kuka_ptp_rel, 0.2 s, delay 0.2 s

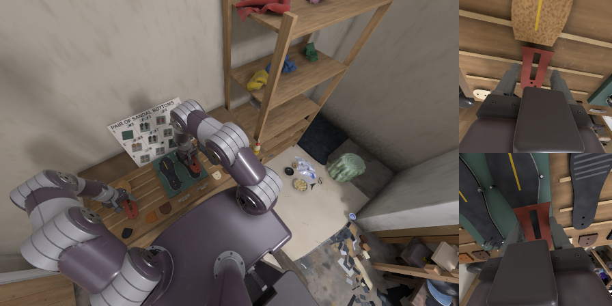R joints -13 54 28 75 1 22 13, 474 -81 93, 0 -1 -100, 0 -100 1, 56. L joints 17 61 26 74 -3 19 -14, 461 327 55, -1 1 -100, 0 -100 -1, 68. Torso joints 847. Base. Camera -4 -20 908, 41 -29 -86, -56 -83 1

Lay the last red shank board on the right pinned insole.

R: PTP_REL {A1 -0.26, A2 0.90, A3 -0.02, A4 -0.67, A5 0.00, A6 -0.22, A7 0.26}
R: GRIP(46.5)
L: PTP_REL {A1 0.14, A2 0.93, A3 -0.15, A4 -0.76, A5 0.04, A6 -0.03, A7 -0.17}
